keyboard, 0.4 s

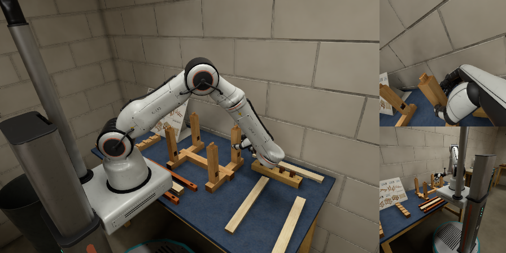R 181 651 979, -62 50 61, 70 -1 72, 33, tips 22 39 176, 34 93 178, 9 93 179, -15 61 80, -31 59 72. Base. Camera 804, -5 47 88, 100 10 0

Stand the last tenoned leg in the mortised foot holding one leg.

> r1 w1 z15 thumb 0 -9 0 index 0 9 0 middle 0 9 -1 ring 0 0 6 little -1 -2 4
